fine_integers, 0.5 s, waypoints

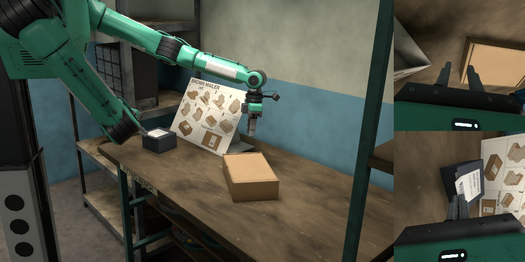R 302 299 96, 53 48 -70, 52 47 71, 2. L 735 118 150, -8 -9 -99, 0 -100 9, 35. Base. Camera 429 -1245 669, 6 94 -35, 100 -7 -1
30154,29863,9604,10726,24133,10075,235,73472,11847,14987,30523,-46,-1233,3516,0,0,0

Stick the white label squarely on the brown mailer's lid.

30652,29826,16104,10660,24249,9957,49,73419,11893,15067,30538,-99,-1208,3516,9,12,0
